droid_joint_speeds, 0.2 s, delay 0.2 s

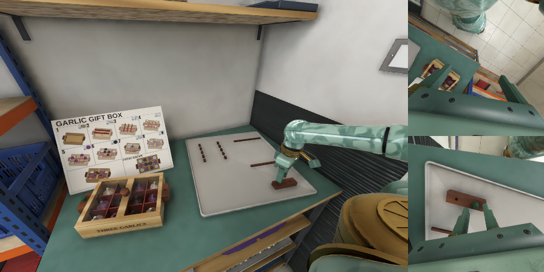R joints 87 105 -96 104 113 -85 21, 300 -587 63, -1 0 -100, -4 100 0, 31. L joints 139 41 -77 117 -95 136 -144, 311 155 417, 0 0 -100, 0 100 0, 110. Torso joints 277. Base. Head -40 32. Camera 160 -58 534, 65 -55 -53, -65 -76 0

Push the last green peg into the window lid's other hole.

[0.14, -0.05, -0.22, -0.05, -0.09, 0.11, -0.04, 0.72, 0.00, 0.00, 0.00, 0.00, 0.00, 0.00, 0.00, 0.00, -0.001, 0.000, 0.000, 0.00, 0.00, 0.00]
